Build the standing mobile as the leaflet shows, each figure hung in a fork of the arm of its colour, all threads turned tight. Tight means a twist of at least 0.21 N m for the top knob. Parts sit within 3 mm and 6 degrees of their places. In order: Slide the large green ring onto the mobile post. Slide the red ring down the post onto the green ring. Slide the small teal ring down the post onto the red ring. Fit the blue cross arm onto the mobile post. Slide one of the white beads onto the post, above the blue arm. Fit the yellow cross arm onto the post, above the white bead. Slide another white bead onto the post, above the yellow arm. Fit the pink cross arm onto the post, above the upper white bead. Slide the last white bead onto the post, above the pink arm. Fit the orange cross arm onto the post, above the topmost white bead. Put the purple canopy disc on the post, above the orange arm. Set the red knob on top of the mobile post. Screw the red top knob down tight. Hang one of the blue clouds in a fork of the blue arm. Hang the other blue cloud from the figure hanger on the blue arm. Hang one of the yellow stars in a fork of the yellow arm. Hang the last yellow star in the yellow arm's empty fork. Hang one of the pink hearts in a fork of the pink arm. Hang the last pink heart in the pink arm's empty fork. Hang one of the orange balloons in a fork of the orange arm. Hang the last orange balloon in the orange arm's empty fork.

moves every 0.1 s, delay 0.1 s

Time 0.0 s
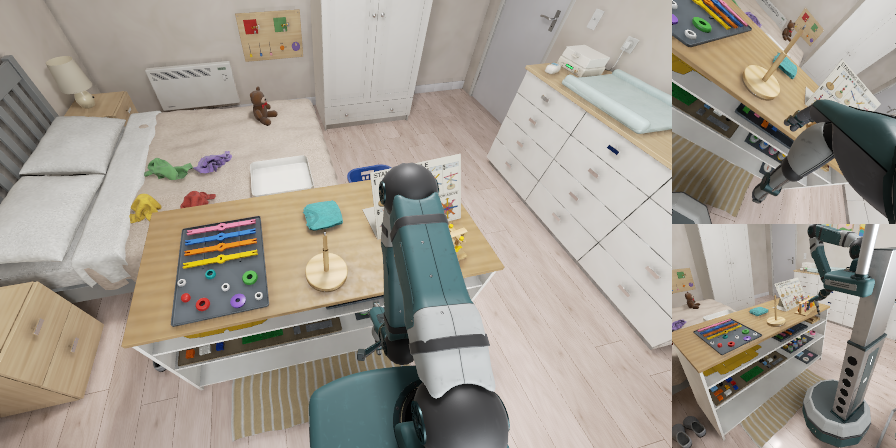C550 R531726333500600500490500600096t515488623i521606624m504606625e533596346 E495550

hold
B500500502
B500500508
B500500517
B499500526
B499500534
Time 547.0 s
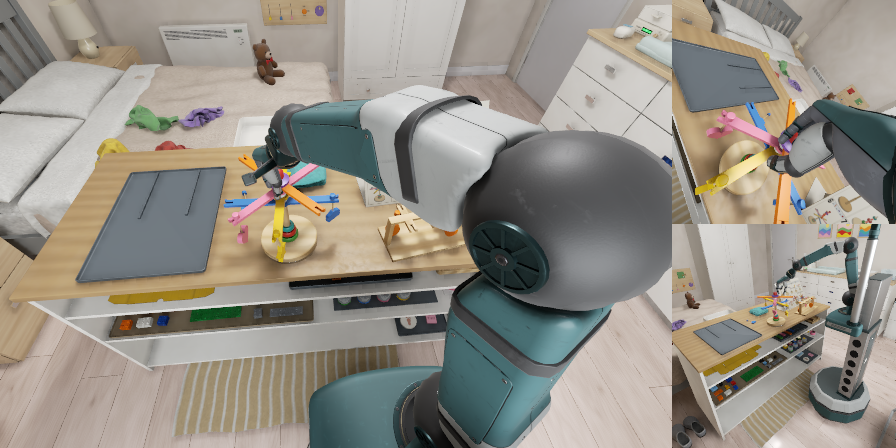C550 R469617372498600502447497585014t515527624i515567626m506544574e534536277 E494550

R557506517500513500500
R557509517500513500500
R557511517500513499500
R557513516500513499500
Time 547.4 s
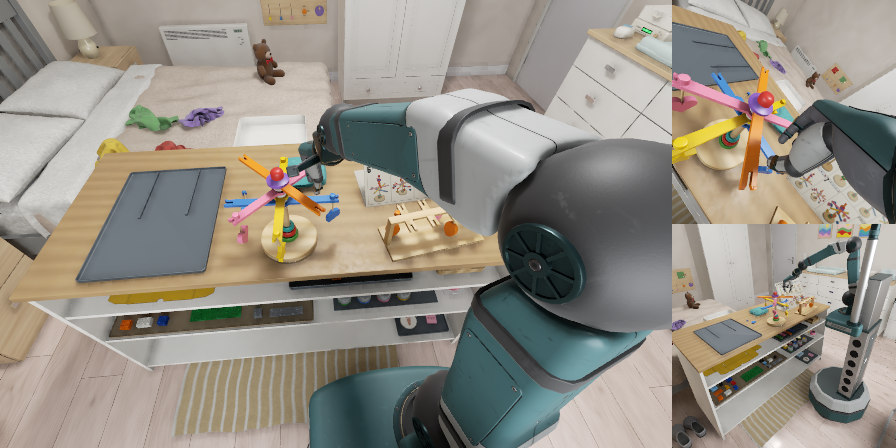C550 R491619378498600503463497593014t515527624i515567626m506544574e537535275 E495550

R557514516500513499500
R556515516500513499500
R556515516500513499500
R557516516500513499500
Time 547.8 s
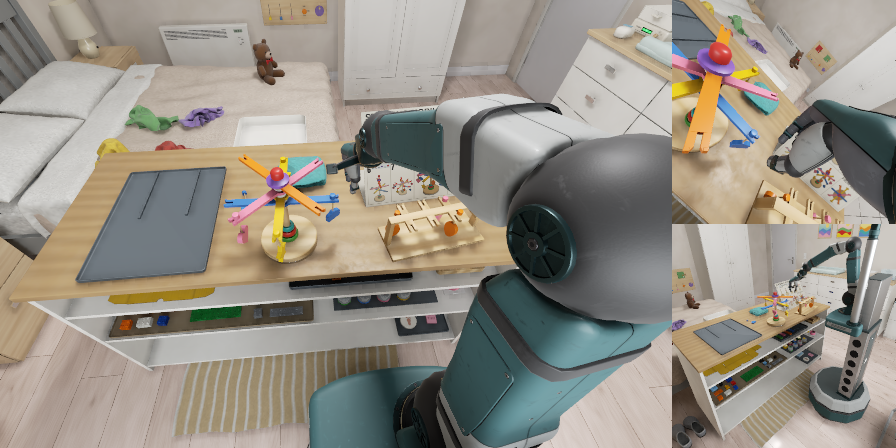C550 R513625384499600502480498598014t515527624i515567626m506544574e539535276 E494550

R557516516500513499500
R557517516501512499500
R556517515501512499500
R556517515500512500500
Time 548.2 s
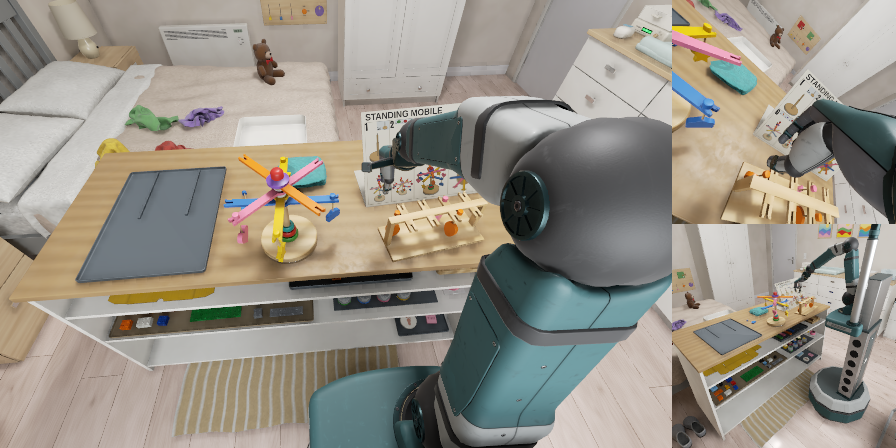C550 R534631390500600502498498600014t515527624i515567626m506544574e541536282 E494550

R556518515500512500500
R556519515500511499500
R556519514500510499500
R555518514501510499500
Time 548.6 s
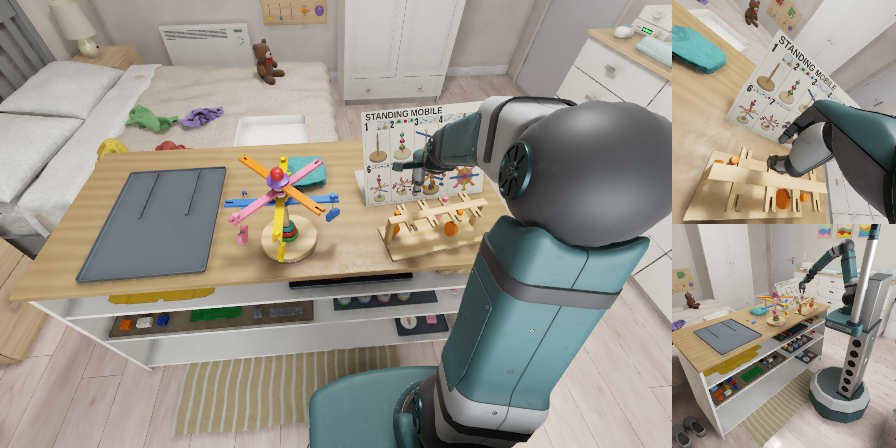C550 R556638396500600502514498599014t515527624i515567626m506544574e545539291 E495550

R553518513501510500500
R545516511500508500500
R534512508500506500500
R522507505
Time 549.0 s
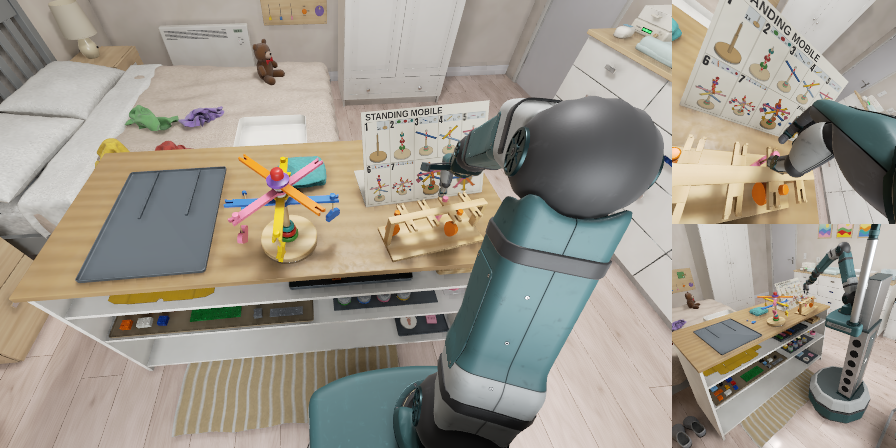C550 R575645401500600502527498596014t515527624i515567626m506544574e552543301 E495550

R510503502501501499500
hold
R501500499
hold
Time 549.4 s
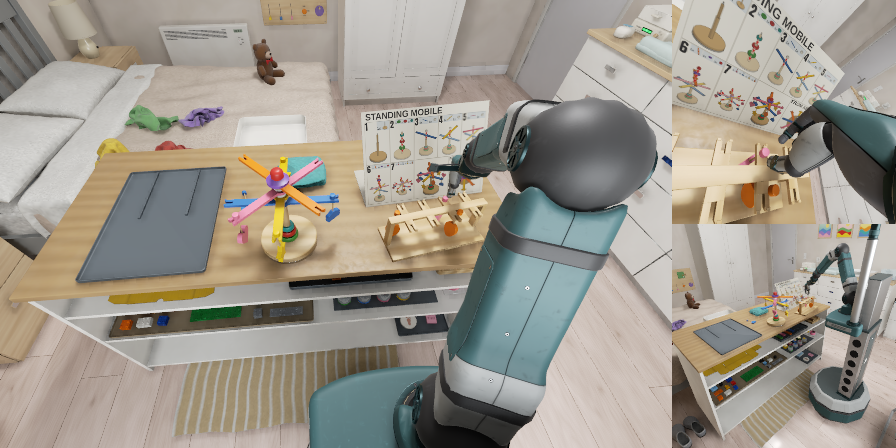C550 R581647402501600503530497595014t515527624i515567626m506544574e554545303 E494550

hold
R500507503
R499514505
R499519506
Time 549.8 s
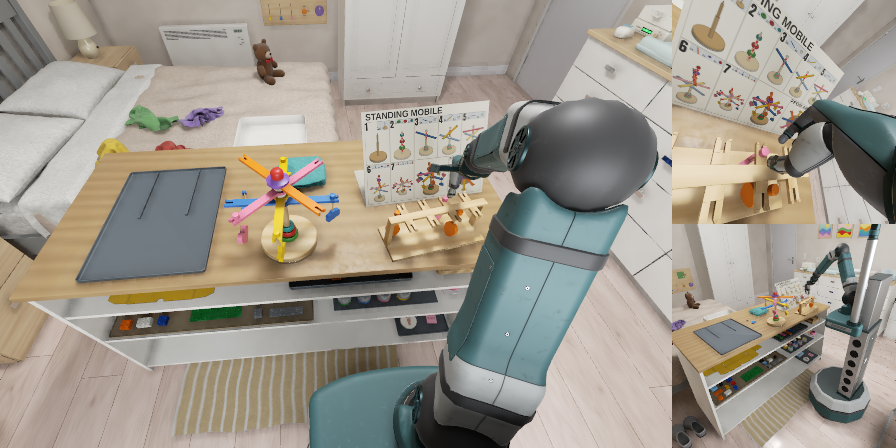C550 R581648403501600503530497595014t515527624i515567626m506544574e554545304 E494550

R500518504
R500515502500500500500
R500511501
R500507500
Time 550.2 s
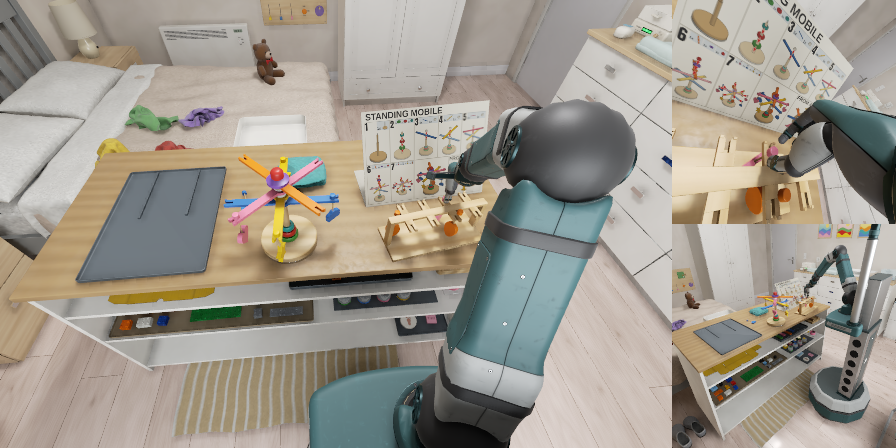C550 R581655404501600503530497595014t515527624i515567626m506544574e555548308 E495550

hold
R500500500
Rt500505500i500494500
hold
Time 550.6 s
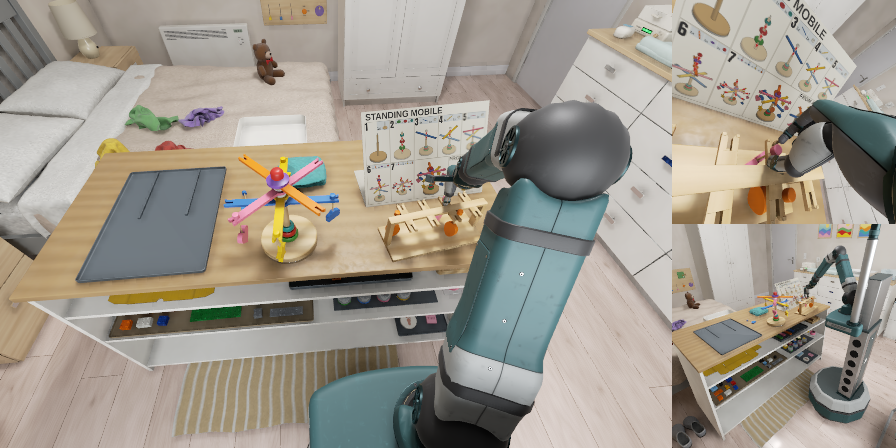C550 R581657404501600503530497595013t515527624i515567626m506544574e555548309 E494550

Rt500505500i501493500
Rt500505500i500498499
Rt500504500
Rt500502500
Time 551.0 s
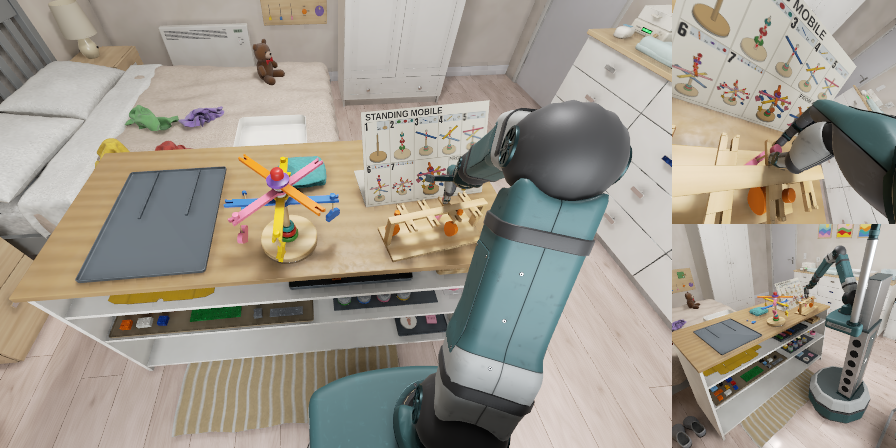C550 R581656404501600503530497595005t515533625i515561626m506544574e555548309 E494550

Rt500503499i501494499m500500499
Ri501493499m500500497
hold
Rt500504499m500500497
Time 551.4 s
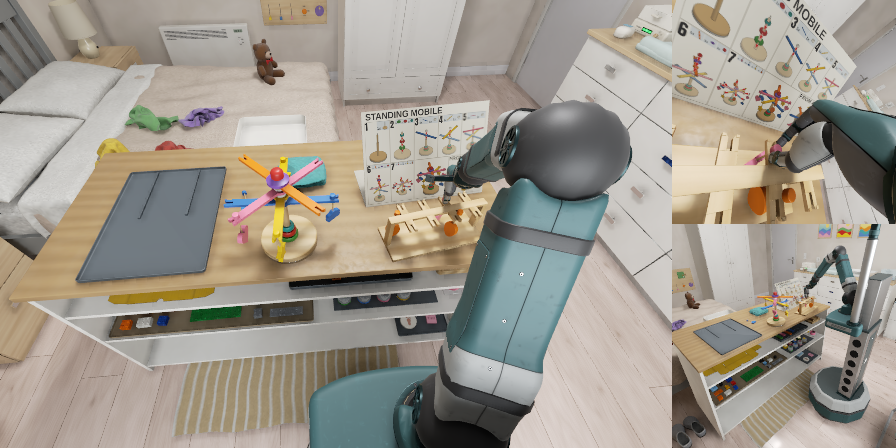C550 R581656404501600503530497595004t515533625i516560625m506544572e555548309 E494550

Rm500500497
Rm500500497
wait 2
R500498500
R500496500
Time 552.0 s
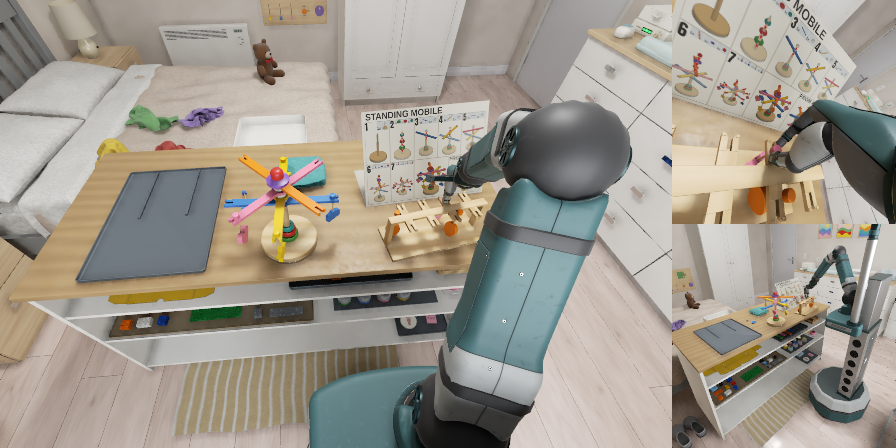C550 R581656404501600503530497595004t515533625i516559625m506544569e555548309 E495550

R500495500
R499497502
R498499508500499500500
R496499514500498500500
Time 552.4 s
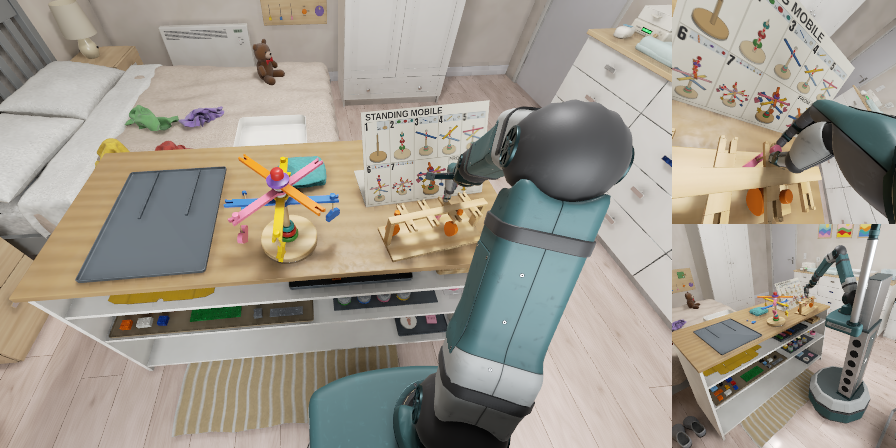C550 R581655405501600503530497595004t515533625i516559625m506544569e555548309 E494550

R494493520500498500500
R493487523500498500500
R493485522500498500500
R492486517500498500500
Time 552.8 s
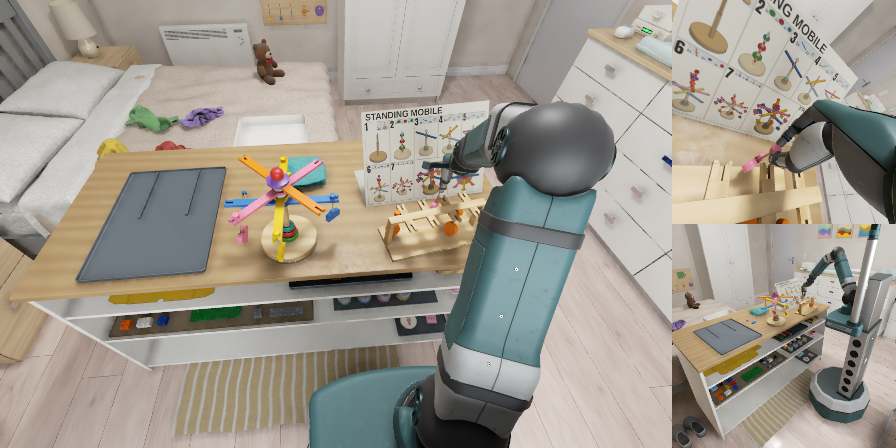C550 R579652413501600503527497596004t515533625i516559625m506544569e555550312 E495550

R483488510500496500500
R472488504500495500500
R459487502501493500500
R450485502501491500500
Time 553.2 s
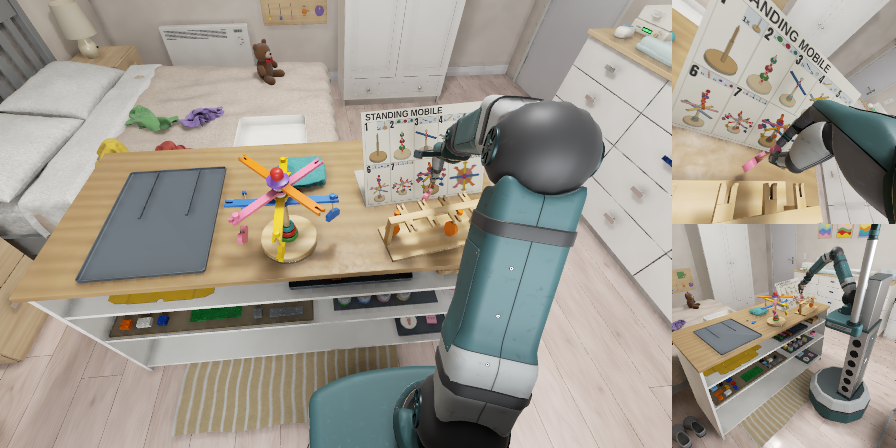C550 R571647417501600502521498598004t515533625i516559625m506544569e552550313 E495550

R445484502500490500500
R443483502499489500500
R443483502500489500500
R443483502500490500500t501504498i500497499m500500499
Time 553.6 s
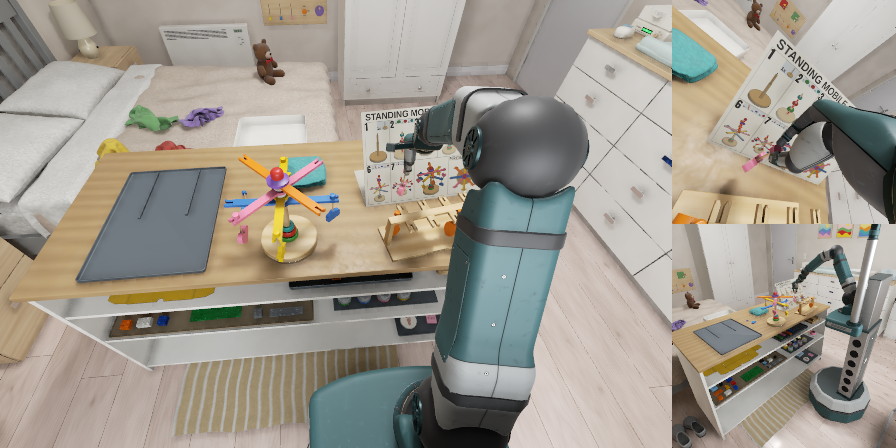C550 R549640418501600503507497600004t515533625i516559625m506544569e546547309 E495550

R442483502500490501500
R442483503500490501500
R442484502500490500500
R443484502500490500500
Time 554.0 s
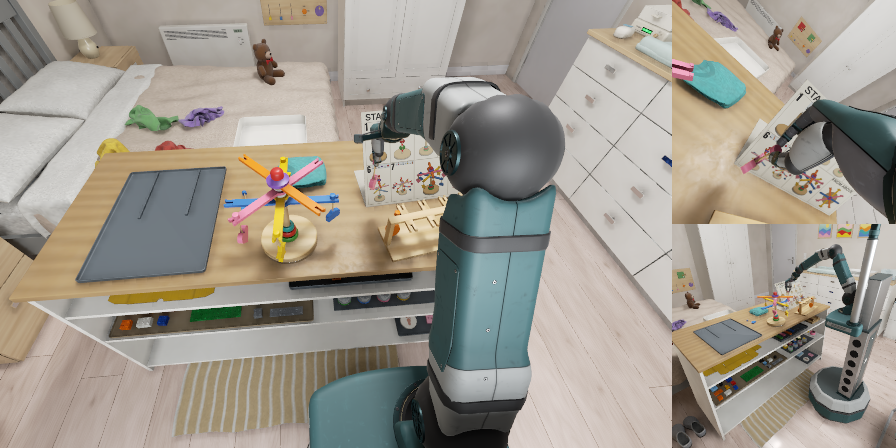C550 R526633419500600503492497600004t516533624i516560625m506544568e539546308 E495550

R447485501500491500500
R453487501500492500500
R464491499500494501500
R474496497500496501500
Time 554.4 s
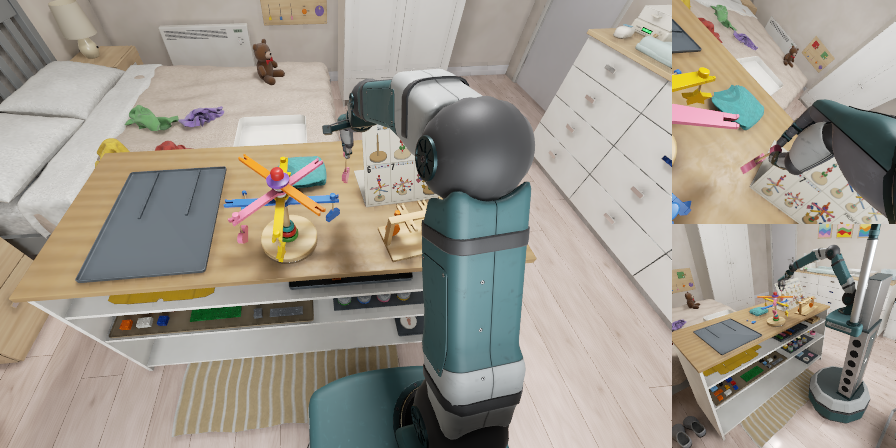C550 R507627419500600503480497598004t516533624i516560625m506544568e533547308 E494550

R481502493500497500500
R484505490500497500500
R490505492500498500500
hold
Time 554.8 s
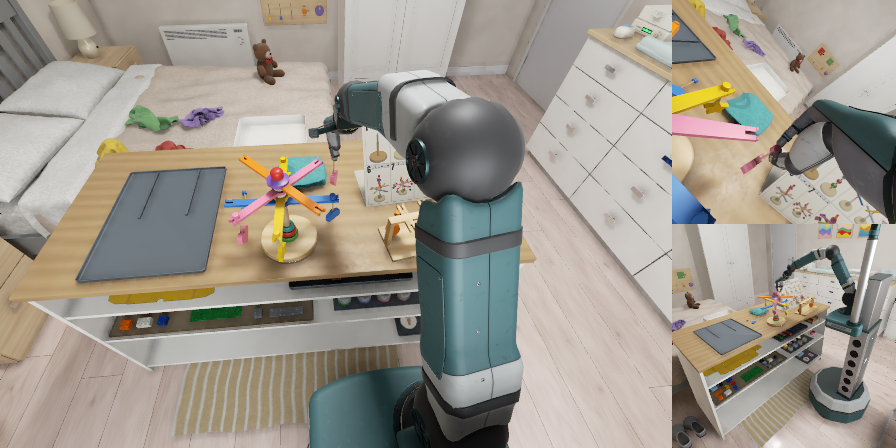C550 R499628416499600503475497597004t516533624i516560625m506544568e531547307 E494550

hold
hold
R493499506500499500500
R487499511500498500500
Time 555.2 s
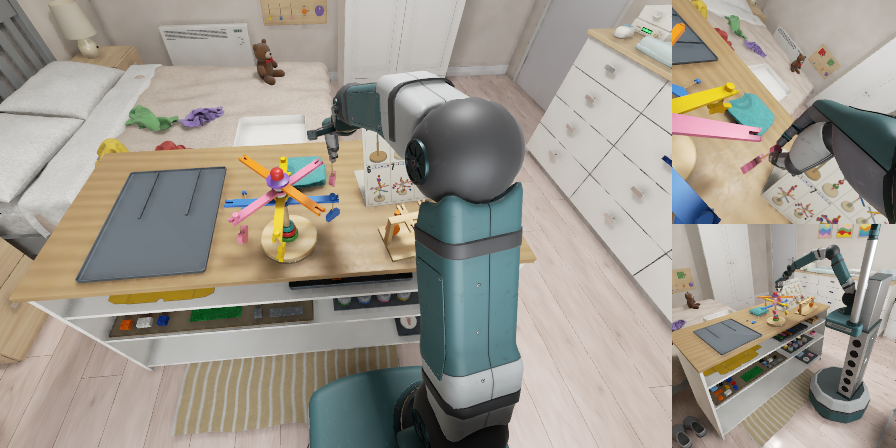C550 R499628416499600503475497597004t516533624i516560625m506544568e531546307 E495550

R483500511500498500500
R484500505500498500500
R487499498500498500500
R490500493500498500500
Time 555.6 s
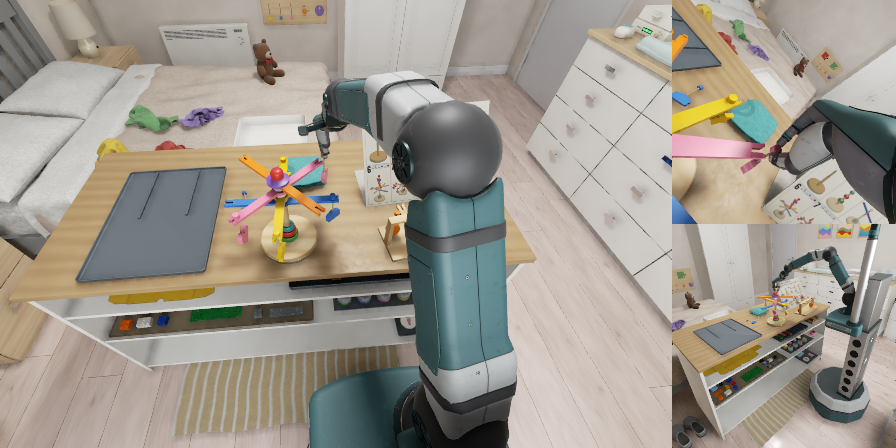C550 R492628419499600502472498596004t516533624i516560625m506544568e528549311 E495550

R492501492500498500500
R494500491
R494500492500499500500
R494500493500499500500
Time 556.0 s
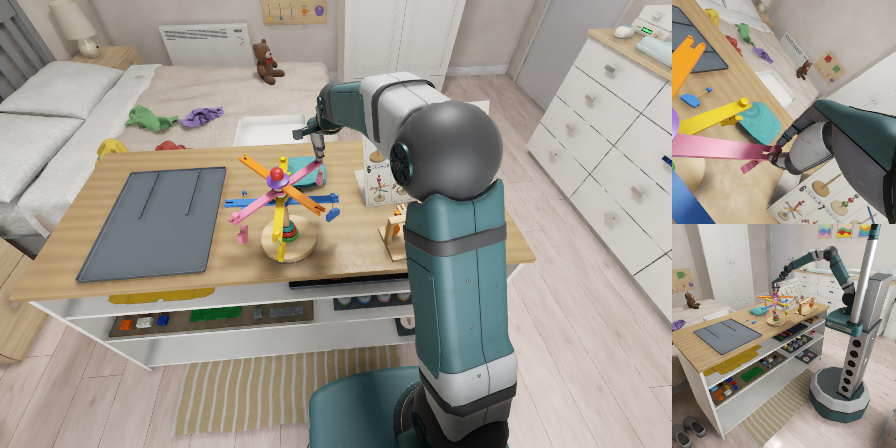C550 R489628416499600502470498595004t516533624i516560625m506544568e528548309 E495550

R496502496500499500500
R498503498
R500504500
R500503500
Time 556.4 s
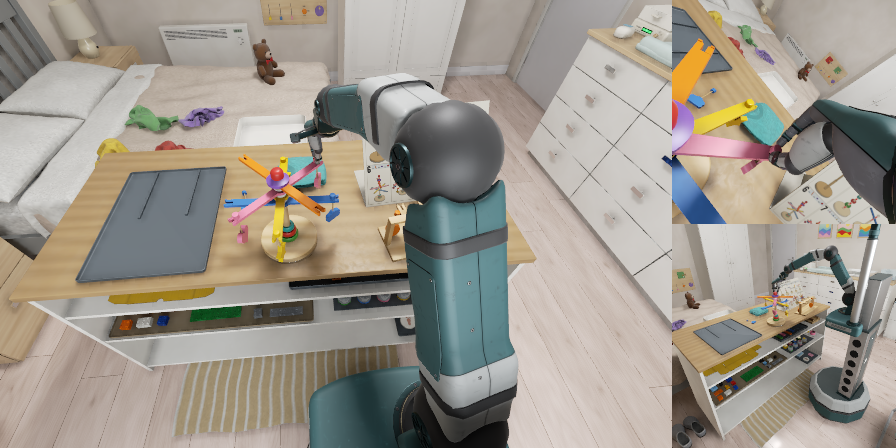C550 R488629415499600502469497595004t516533624i516560625m506544568e527548308 E495550

R500502500
hold
hold
hold
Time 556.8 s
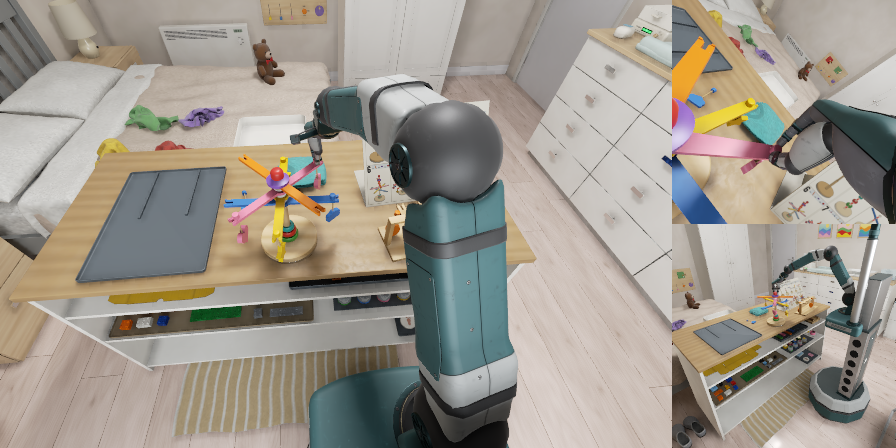C550 R488630415499600502469498595004t516533624i516560625m506544568e527548308 E494550

Rt500502500i500498500
Rt499500500i500499500
Rt500498500i500502500
Rt500496500i499504500
Rt501496500i500505500
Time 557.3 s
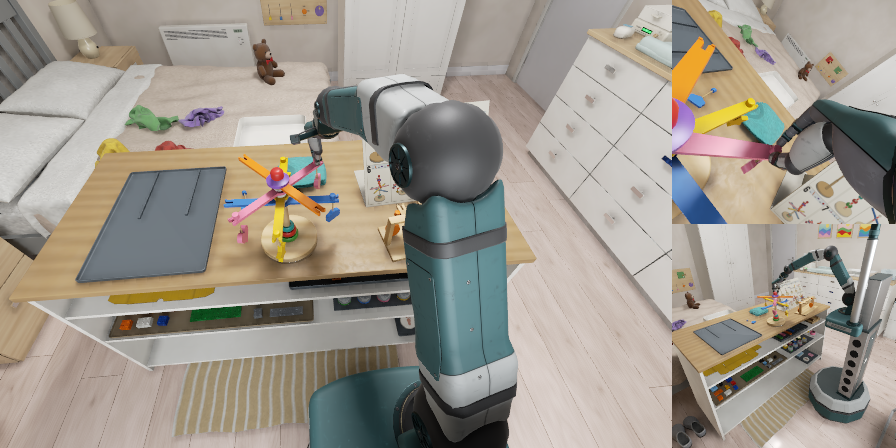C550 R488630415499600502469498595005t515532624i516560626m506544568e527548308 E494550

Rt500497500i499505500m500500501
Ri500504500m500499503
Rm500500505
Rm500499504
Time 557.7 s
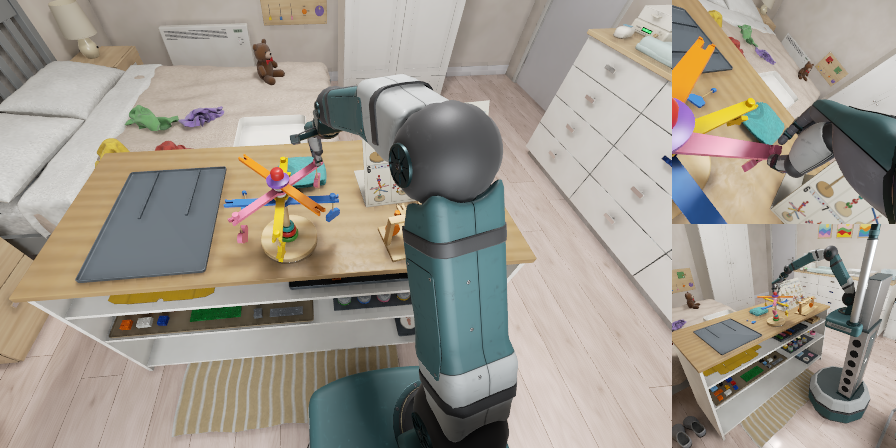C550 R488630415499600502469498595012t516528624i515566626m507544569e527548308 E494550

Rt500499501m500500502
Rm500500502
hold
hold
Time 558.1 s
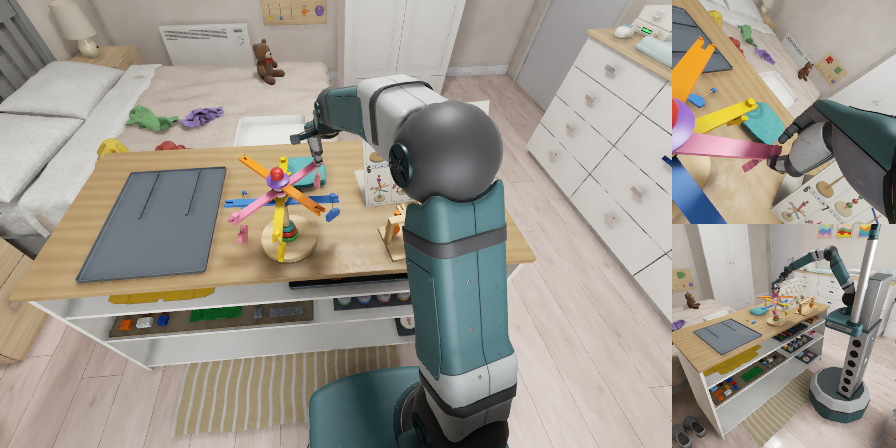C550 R488630415499600502469498595013t516527625i515567626m507543573e527548308 E494550

hold
hold
hold
hold
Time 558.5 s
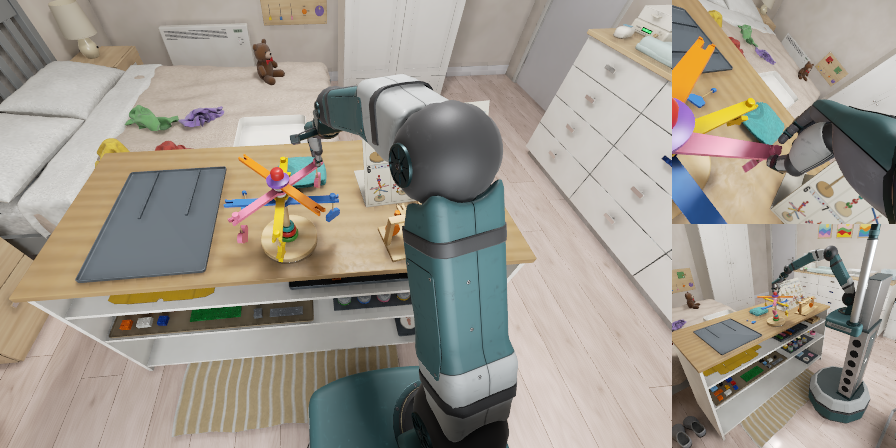C550 R488630415499600502469498595013t516527625i515567626m507543574e527548308 E494550

hold
hold
hold
hold
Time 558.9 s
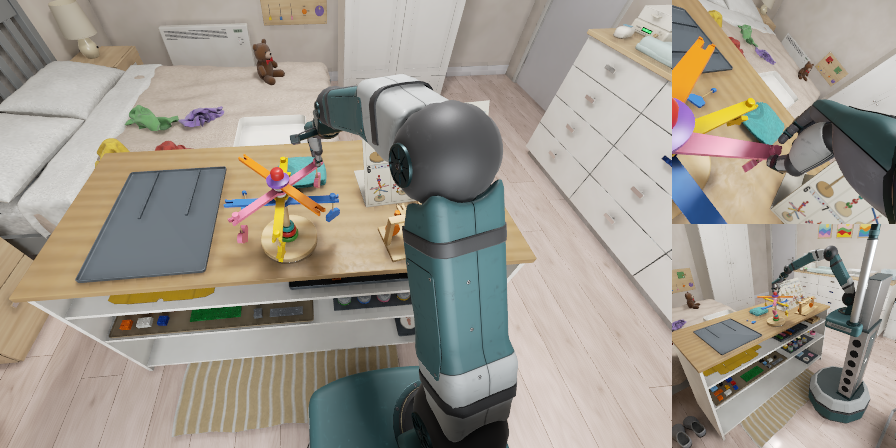C550 R488630415499600502469498595013t516527625i515567626m507543574e527548308 E494550

R500489500
R501478500
R502475500
R506482499500501500500t500499500
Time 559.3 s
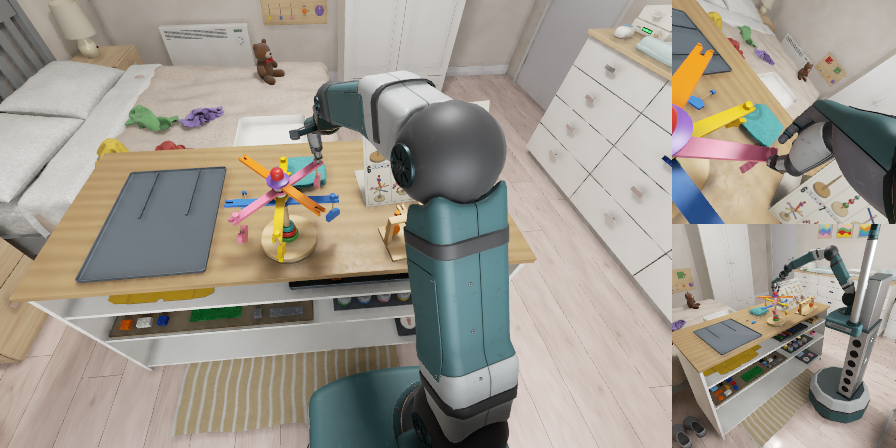C550 R488626415499600502469498595013t516527625i515567626m507543574e528547307 E495550

R516494496500503500500
R529503493500505500500
R542510489500507500500
R551513488500508500500
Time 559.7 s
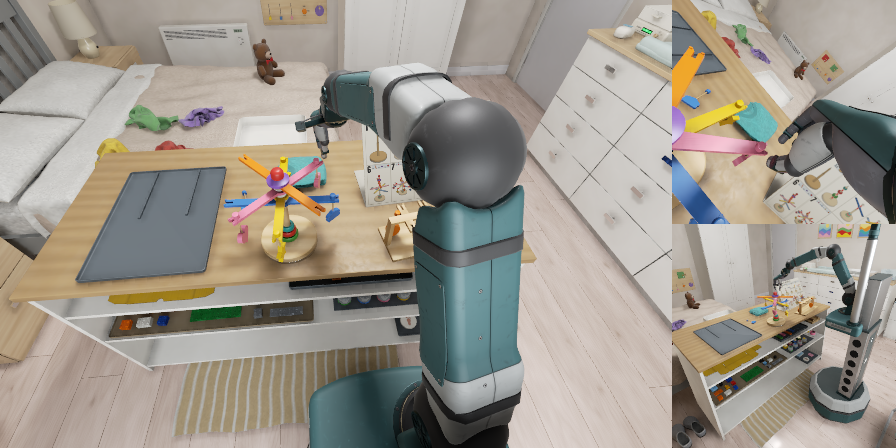C550 R494622413499600503472497596014t515526625i515567626m507543574e530545304 E495550

R555514487500509500500
R556514487500510500500
R557515487500510500500
R557514487500510500500
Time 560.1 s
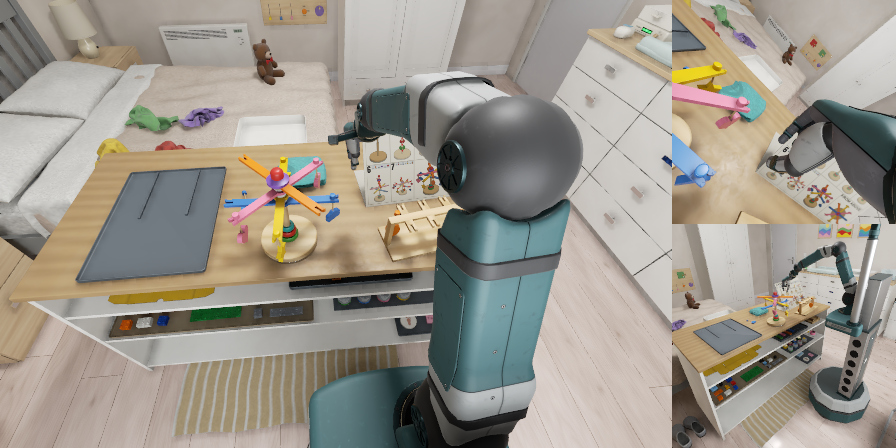C550 R515628408499600503485497599014t515526625i515567626m507543574e536541298 E494550

R557514487499511500500
R557514486499511500500
R557514486500511499500
R557514486500511499500
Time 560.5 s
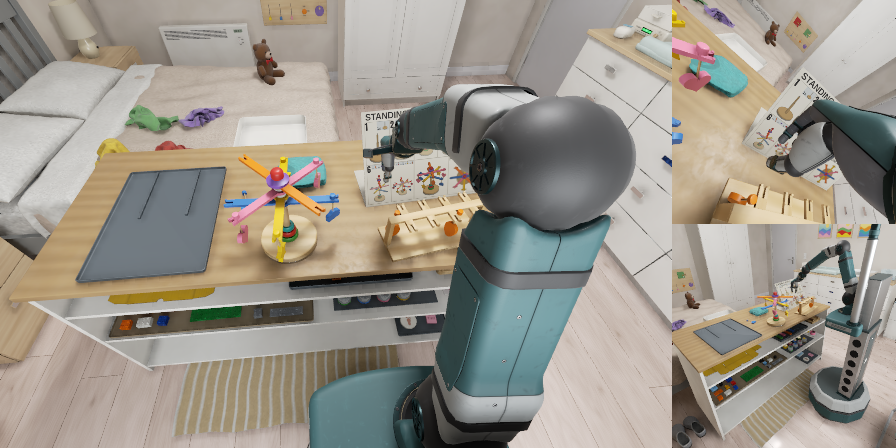C550 R537634403499600503500497600014t515526625i515567626m507543574e541540295 E495550

R558515486500512500500
R558515487500512500500
R557514486500512500500
R557514485499512499500
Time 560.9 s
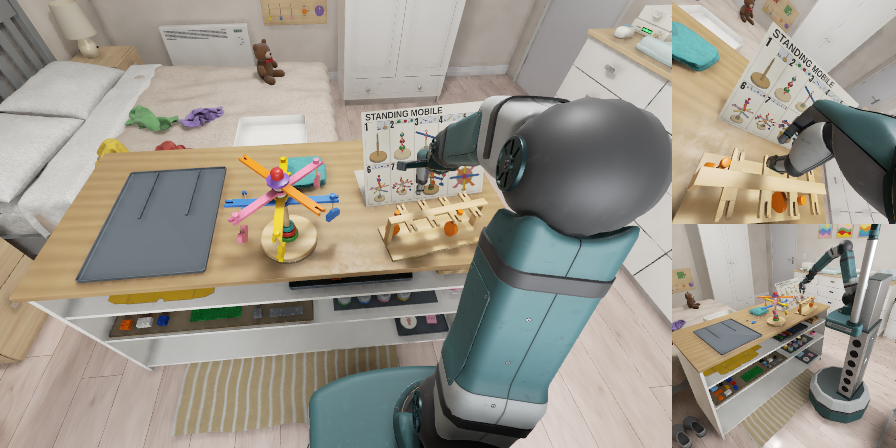C550 R559639397500600503517497599014t515526625i515567626m507543574e546540293 E494550

R555513485500511499500
R553513486500511499500
R542510488500509500500
R529507491500506500500
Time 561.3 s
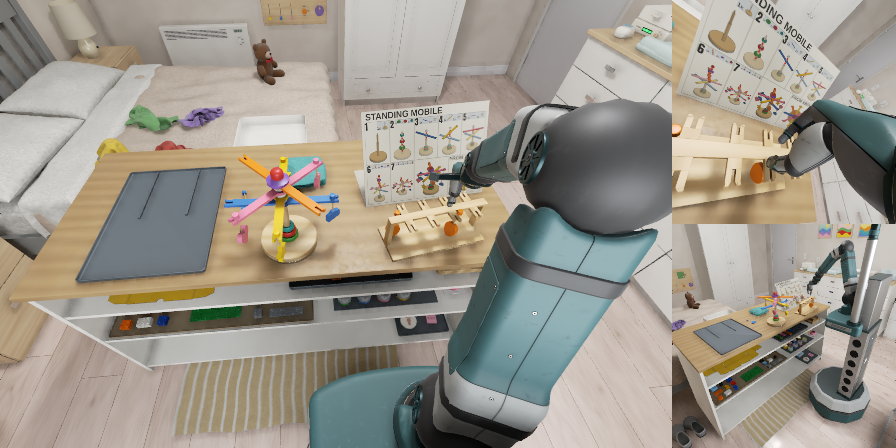C550 R580645391501600503532497595014t515526625i515567626m507543574e552540294 E494550

R516504495
R508501498500501500500
hold
R501500500500500500500
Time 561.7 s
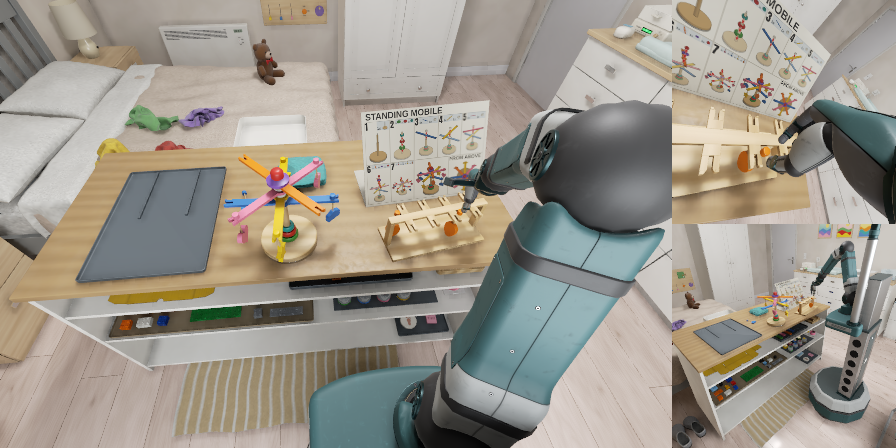C550 R588647389501600503538497593014t515526625i515567626m507543574e554541295 E495550

R500501500t500499500i500502500
R500507502
R500513504
R500517505
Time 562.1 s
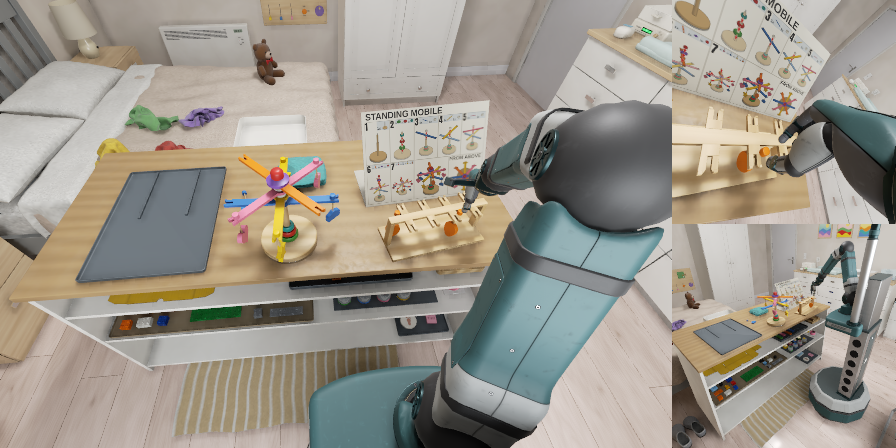C550 R588648390501600503538497592015t515526625i515568626m507543574e554541296 E494550

R500517504500499500500
R499515502
R499512501
hold
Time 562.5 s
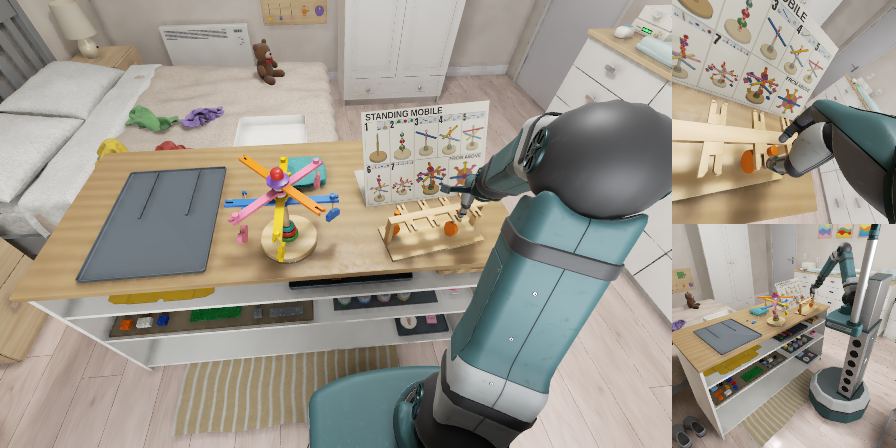C550 R588655391501600502537497593016t515525625i515569626m507543574e556544301 E495550

R500502500
hold
Rt500507500i500494500
hold
Rt500502500i500494500
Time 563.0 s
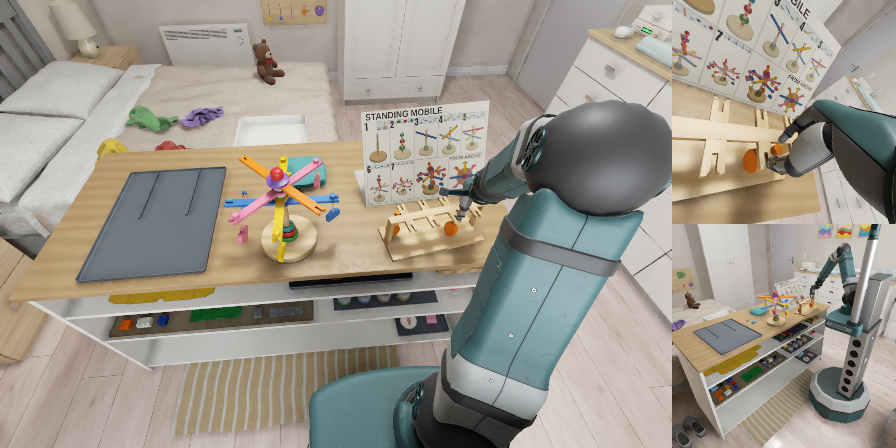C550 R588656391501600502537497593015t515526625i515568626m507543574e556544302 E495550

Rt499501499i500493500
Ri501494500
R500500500i501493500
Ri501493500
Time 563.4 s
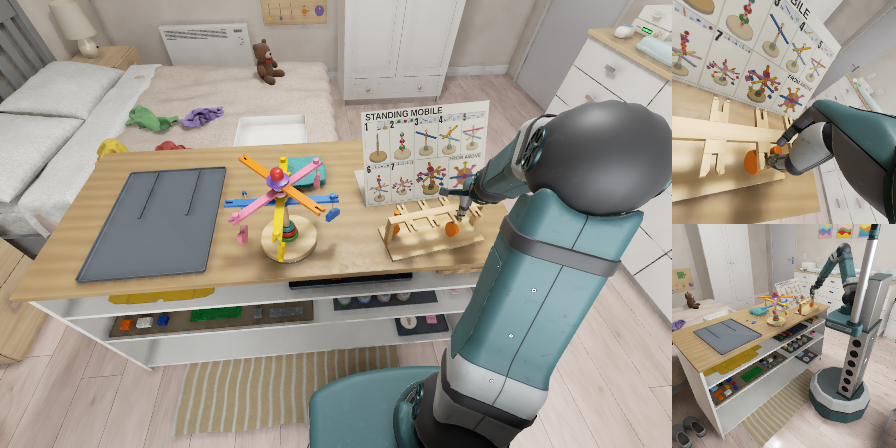C550 R588656391501600502537497593008t515529625i516560626m507543574e556544302 E494550

Ri501493500
Rt500503499i500496498
Rt501506499i501496498m500500498
Rt501507498i500497498m500500497
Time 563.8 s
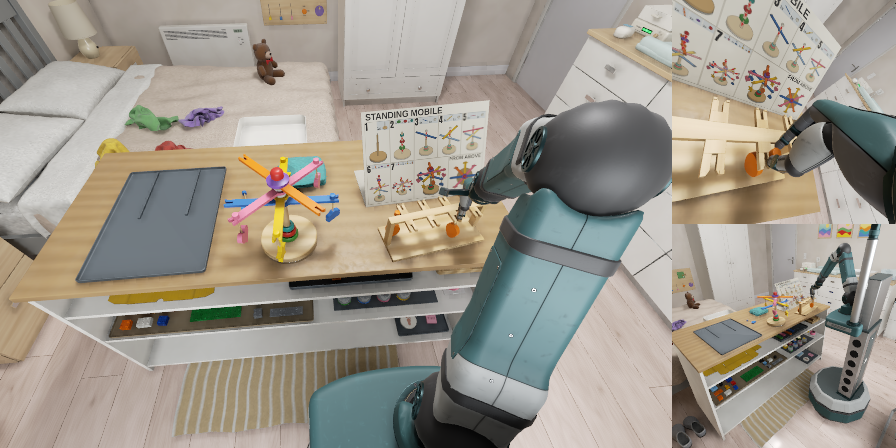C550 R588656391501600502537497593007t515527625i516554626m507543574e556544302 E494550

Rt501508499i501495499m500500497
Rt501506499m500500497
Rm500500497
hold
